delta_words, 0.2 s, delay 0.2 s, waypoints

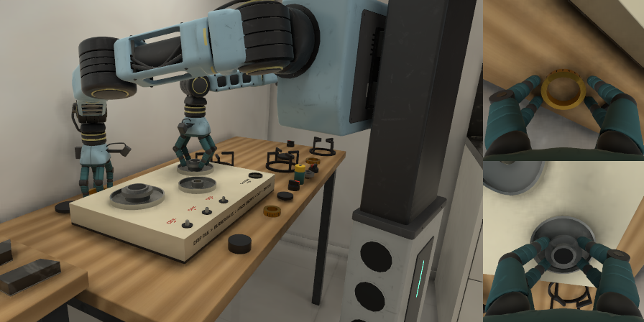R -126 279 946, 0 100 0, -96 0 29, 37, tips 19 -27 130, 19 27 130, -19 27 131, -19 -27 131. L -379 346 862, 0 100 0, 11 0 -99, 67, tips 19 42 131, 19 -41 131, -19 -42 131, -19 42 132. Base. Camera 361, 1 28 96, 100 -3 0

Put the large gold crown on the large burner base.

R up 1 tipaway 0 open 10t500494500i500506500m500506500r500493500 L right 1 cw 1 close 28t500488499i500515498m500515498r500487498 B500500500
